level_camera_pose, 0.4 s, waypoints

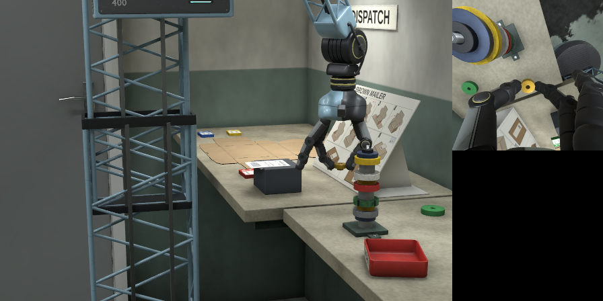R 275 364 1617, -1 100 0, -97 -1 23, 23, tips 0 -24 175, 30 95 176, 0 23 178, -30 94 177. Base. Camera 511, 0 20 98, 100 1 0
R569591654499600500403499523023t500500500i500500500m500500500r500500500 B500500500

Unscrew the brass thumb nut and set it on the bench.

R567613657499600500403499523008t500516494m500475490
